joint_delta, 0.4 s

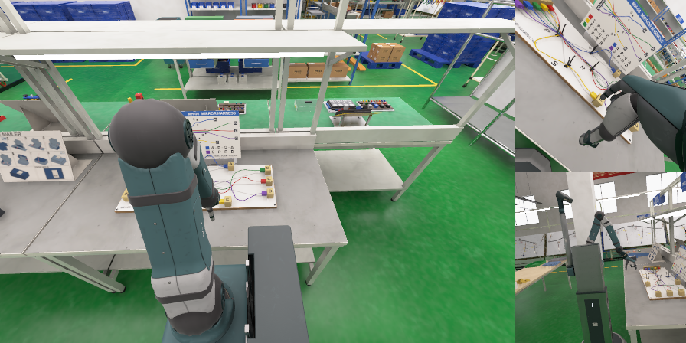R joints 84 17 145 -15 0, 112 -372 1013, 0 7 -100, 9 -99 -7, 56, tips 15 -2 124, 15 96 125, 7 43 74. Torso joints 756. Base. Head -92 46. Camera -62 92 1709, -2 -70 -72, -100 3 0

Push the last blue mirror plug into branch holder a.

done
